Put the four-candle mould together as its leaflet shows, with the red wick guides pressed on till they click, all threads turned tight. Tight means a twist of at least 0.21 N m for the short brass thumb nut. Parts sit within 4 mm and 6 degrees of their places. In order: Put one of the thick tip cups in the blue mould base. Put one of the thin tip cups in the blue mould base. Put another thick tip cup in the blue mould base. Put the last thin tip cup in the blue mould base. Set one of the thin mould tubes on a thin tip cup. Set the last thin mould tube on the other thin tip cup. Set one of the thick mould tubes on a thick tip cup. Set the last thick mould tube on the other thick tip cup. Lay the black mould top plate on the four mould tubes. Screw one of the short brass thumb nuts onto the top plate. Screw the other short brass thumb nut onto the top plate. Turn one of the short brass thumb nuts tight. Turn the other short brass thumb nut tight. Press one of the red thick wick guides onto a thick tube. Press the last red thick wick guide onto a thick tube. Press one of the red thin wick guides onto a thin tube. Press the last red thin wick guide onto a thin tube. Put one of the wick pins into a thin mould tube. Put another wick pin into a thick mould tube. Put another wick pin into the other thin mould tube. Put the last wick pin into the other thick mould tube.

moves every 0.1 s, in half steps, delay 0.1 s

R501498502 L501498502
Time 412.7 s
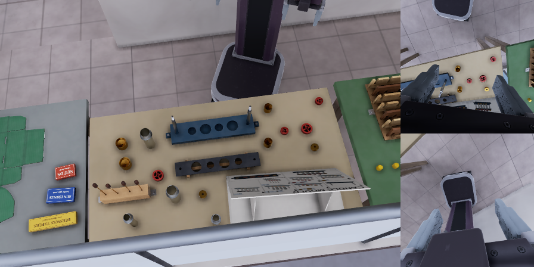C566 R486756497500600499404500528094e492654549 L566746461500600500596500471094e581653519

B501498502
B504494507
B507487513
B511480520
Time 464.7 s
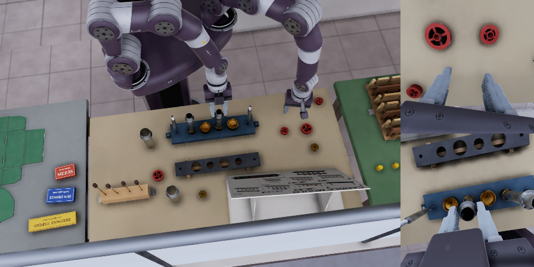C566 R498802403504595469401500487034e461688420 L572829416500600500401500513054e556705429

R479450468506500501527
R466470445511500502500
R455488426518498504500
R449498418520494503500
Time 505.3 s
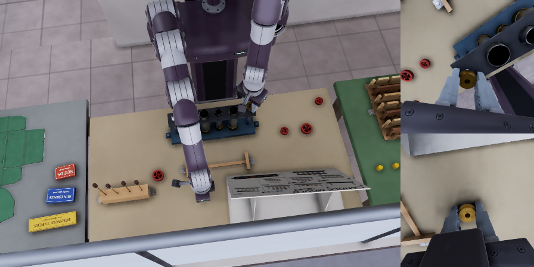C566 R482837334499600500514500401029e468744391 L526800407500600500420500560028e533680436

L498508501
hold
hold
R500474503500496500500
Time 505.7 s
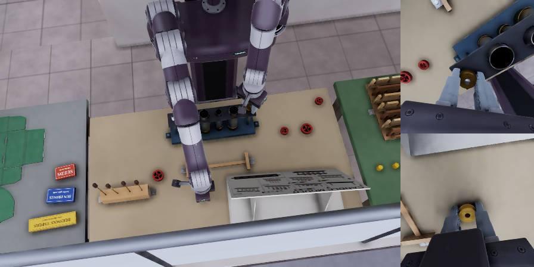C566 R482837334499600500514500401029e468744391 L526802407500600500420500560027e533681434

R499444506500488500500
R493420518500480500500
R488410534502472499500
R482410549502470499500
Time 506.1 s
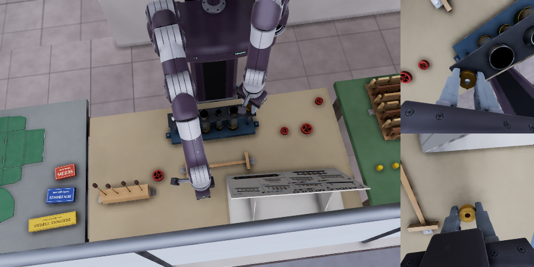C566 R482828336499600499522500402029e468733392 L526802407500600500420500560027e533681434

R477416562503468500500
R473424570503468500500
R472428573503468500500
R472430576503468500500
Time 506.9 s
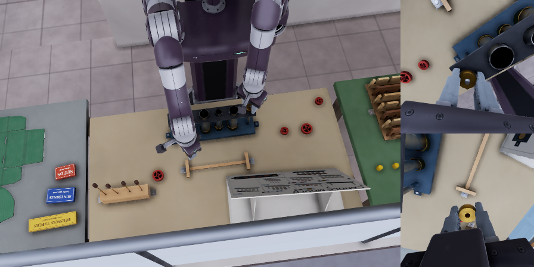C566 R471796364500600499564499423029e461691414 L526802407500600500420500560027e533681434

R468444584503468500500
R466464588503468500500
R464488595503468500500
R466512591503468500500
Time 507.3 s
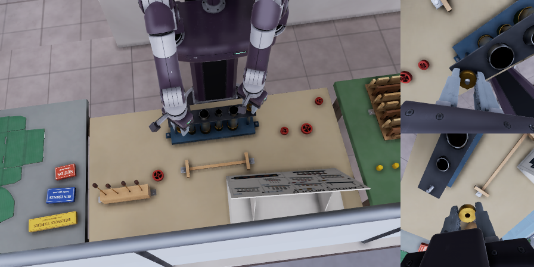C566 R464785382500600499581499441029e456679430 L526802407500600500420500560027e533681434

R470528583503472500500
R477530562501478502500
R482526543501484502500
R492514523500490500500
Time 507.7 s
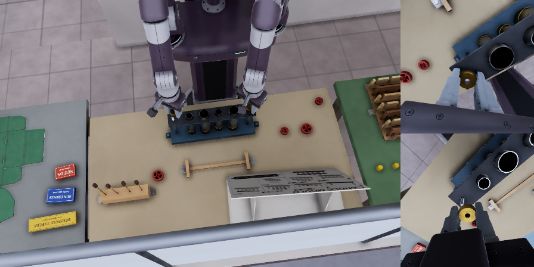C566 R457791400500600500592500460029e453677438 L526802407500600500420500560027e533681434

hold
R500498503500500500500
hold
R499498498
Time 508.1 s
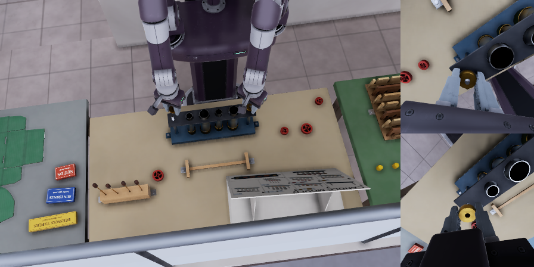C566 R457792402500600500593500462029e453677438 L526802407500600500420500560027e533681434

R496500491
R490502483
R490504483
R492504489
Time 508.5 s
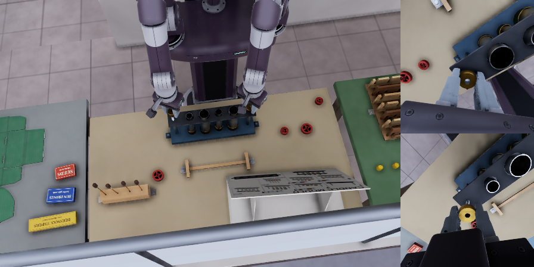C566 R455793399500600500593500462029e452677436 L526802407500600500420500560027e533681434

R496506495
R500510503
R501514504
R500516503
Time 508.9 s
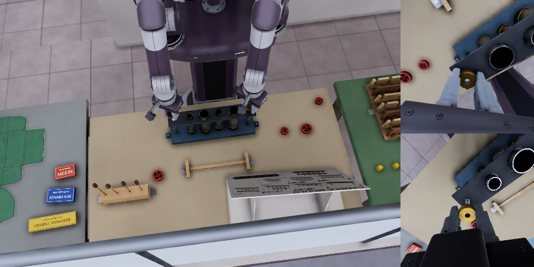C566 R455795398500600500593500462029e452679434 L526802407500600500420500560027e533681434

R500510500
hold
hold
hold
R498510501
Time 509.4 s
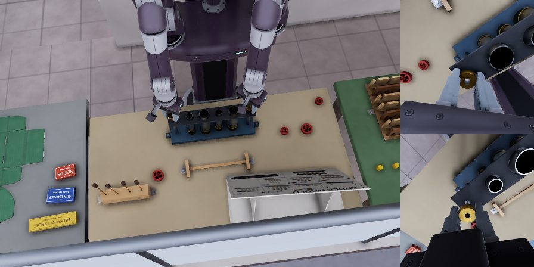C566 R455797398500600500593500462029e452680432 L526802407500600500420500560027e533681434

R500522503
R498522501
R498516501
R498508501
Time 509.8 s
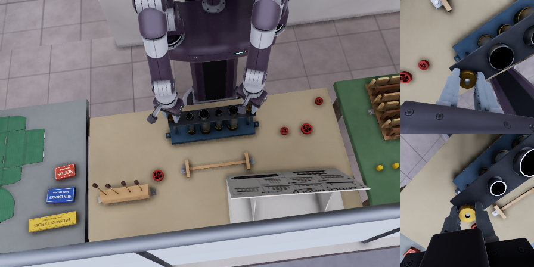C566 R455800398500600500593500462029e453682429 L526802407500600501420500560027e533681434

hold
hold
R497498502500544500500 L498500501498544501500
R497498502500588500500 L498502501498588501500
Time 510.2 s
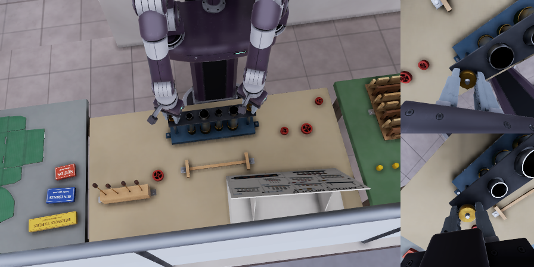C566 R455802398500600500593500462029e453683428 L526802407500600500420500560027e533681434

R497498502500604503500 L498502501500604500500
R497498502500606503500 L498502501500608500500
R497498502501606502500 L498502501500608500500
R497498502500608500500 L500500503500608500500
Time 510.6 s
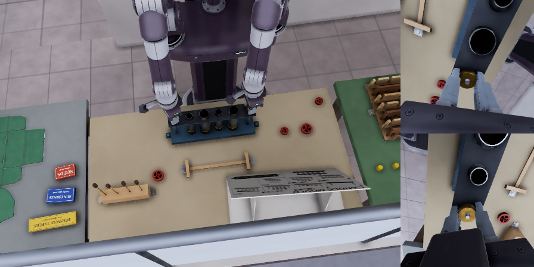C566 R455802398499600500545500411029e453683428 L526802407500600500480500598027e533681434

R497498502500608500500 L500500503500608500500
R498498501501608502500 L500500503500608500500
R498498501501606502500 L500500503500606500500
R498498501500606500500 L500502503500606500500
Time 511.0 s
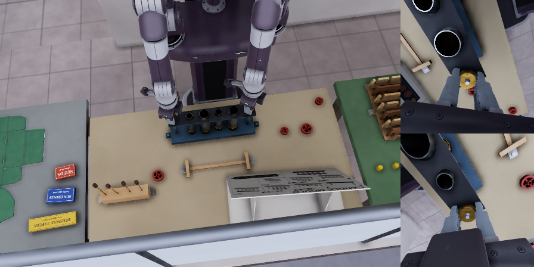C566 R455802398500600500467500406028e453683428 L526802407500600499557500582027e533681434

R498498501500606500500 L500502503500608500500
R498498501501608502500 L500502503500608500500
R498498501500606503500 L501502504500606500500
R498498501498606501500 L501502504500606500500
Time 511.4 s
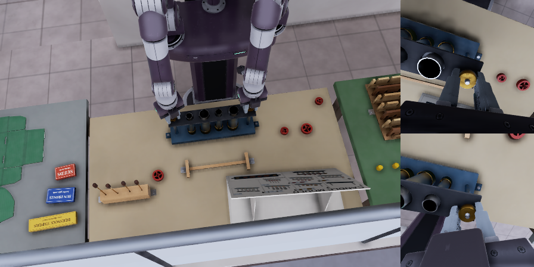C566 R455802398500600501409500458028e453683428 L526802407500600499599500515027e533681434

R498498501498606501500e500500503 L501500504500606500500e497498492
R498498501500606503500 L501500504500606500500
R498498501500608503500 L501500504499606498500
R498498501498608501500 L501500504499608498500
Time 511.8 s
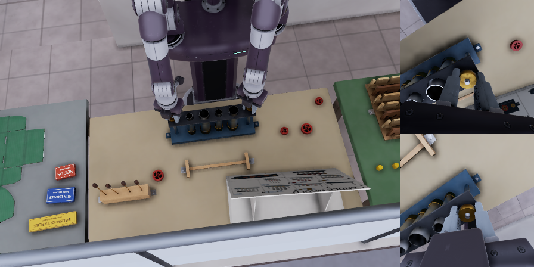C566 R455802398500600501406500535028e453683428 L526802407499600499580500440027e533681433

R498500501498606501500 L502500503502606499500
R498500501501606502500 L502500503500606497500
R498500501501606502500 L502502503499608498500
R498500501498606501500 L502502503500606500500
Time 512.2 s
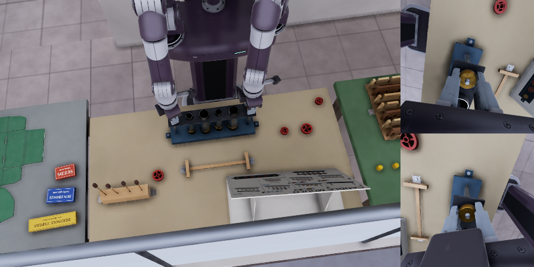C566 R455802398500600500460500592028e453683428 L525802407499600499512499401027e533681433

R498500501498608501500 L502502503500606500500
R498500501501608502500 L502502503499608498500
R498500501501606502500 L502500503499608498500
R498498501501606502500 L501500502500608500500
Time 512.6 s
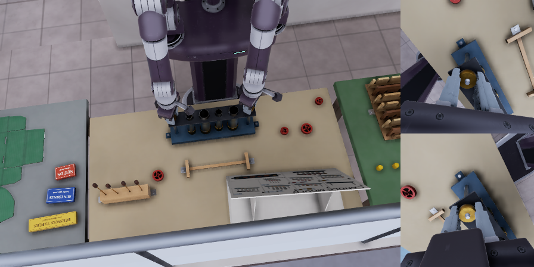C566 R455802398501600500538500593028e452683428 L525802407499600500437499423027e533681433

R498498501498606501500 L501500502500606500500
R498500501498600501500 L501500502500598500500
R498498501500564500500 L501500502500562500500
R498498501501522502500 L501500502500522500500
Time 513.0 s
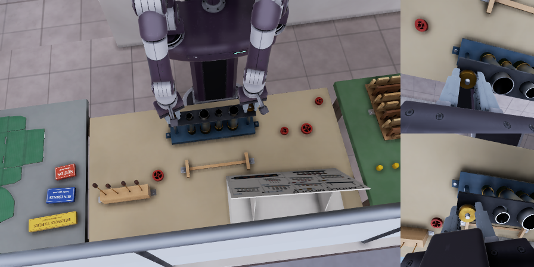C566 R455802398501600500592500539028e452683428 L526802407499600500401499490027e533681433

hold
hold
R498500501500500500512 L501502502500500500513
hold
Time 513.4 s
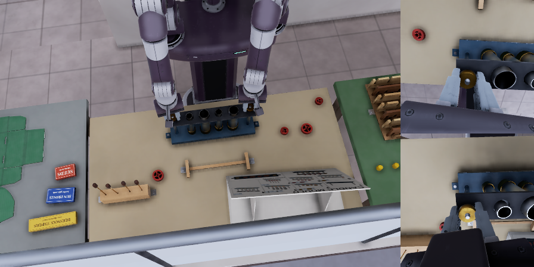C566 R455802398500600500596500529028e453683428 L526802407499600500400499500027e533681433

hold
R500498503498498501500
R501498504498490501500 L500498503499492498500
R502498503500454500500 L500498503499454498500
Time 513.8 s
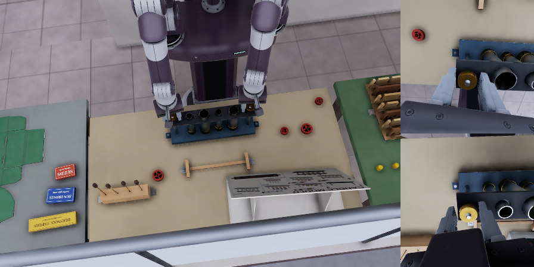C566 R455802398500600500596500530040e452683428 L526803407499600500400499500040e533682433

R501498502500412500500 L501498502500412500500
R500498500500394500500 L500498500498394501500
R501498502502390499500 L501498502498390501500
R500498503500390497500 L500498503500390500500
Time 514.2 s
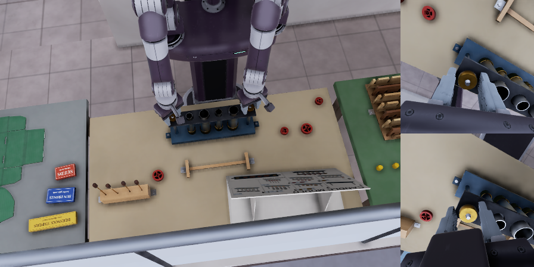C566 R455802398500600500566500575040e453683428 L526803407500600500415499448040e533682433

R500498503499390498500 L500498503500390500500
R500498503500392500500 L501500502500392500500
R501498502500390500500 L501500502500390500500
R501500502502390499500 L501498502500388500500
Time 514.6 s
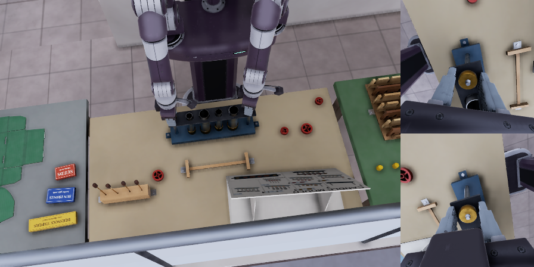C566 R455802398500600500489500599040e453683428 L526803407500600499481499402040e533682434

R500500503502390499500 L500498503500390500500
R500498503499390498500 L500498503500390500500
R500498503499390498500 L500498503500390500500
R501498502500390500500 L501498502500392500500
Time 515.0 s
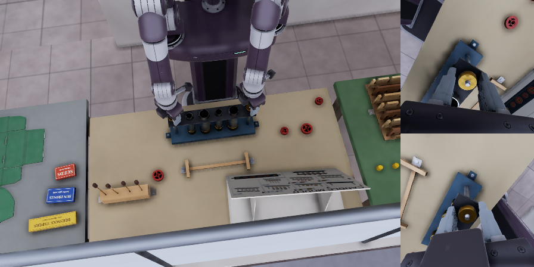C566 R455802398500600500419500558040e452683428 L526803407500600499561499421040e533682434

R501498502500388500500 L501500502500390500500
R501498502502390499500 L501500502498388501500
R500498503502390499500 L500498503498388501500
R500498503500390500500 L500498503500390500500
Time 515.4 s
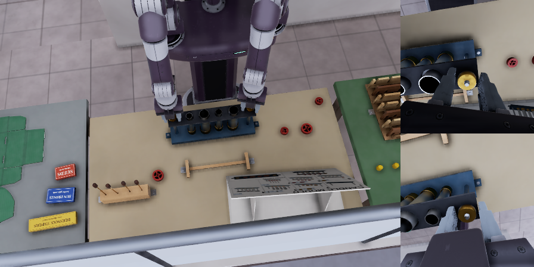C566 R455802398500600501402500479040e453683427 L526803407500600499600500491040e533682434

R500498503499390498500 L500498503500390500500
R501498502499390498500 L501498502500390500500
R501498502500390500500 L501498502500390500500
R501498502500390500500 L501500502500392500500
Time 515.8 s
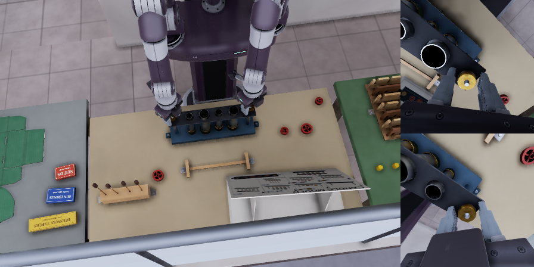C566 R455802398500600500450500413040e453683428 L526803407501600500573500568040e533682434

R500498503500390500500 L500500503498390501500
R500500503499390498500 L500498503498390501500
R500500503499390498500 L500498503500390500500
R500498503500390500500 L501498502500390500500
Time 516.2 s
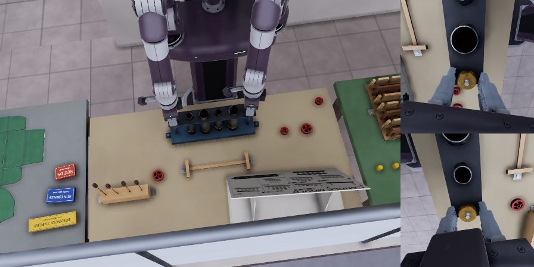C566 R455802398500600500530500405040e453683427 L526803407500600500500500600040e533682434

R501498502500398500500 L501500502499398498500
R501498502500436500500 L501498502499434498500
R500498503500478500500 L500498503500478500500
hold
